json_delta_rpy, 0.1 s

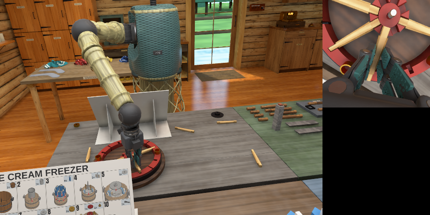R 904 -180 74, -5 -3 -100, -41 91 0, 15. Base. Camera 1705 -115 696, -90 7 -43, 10 99 -5

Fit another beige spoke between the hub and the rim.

{"arm": {"position": {"x": -0.3, "y": 0.2, "z": -1.9}, "grip": 0.09}}
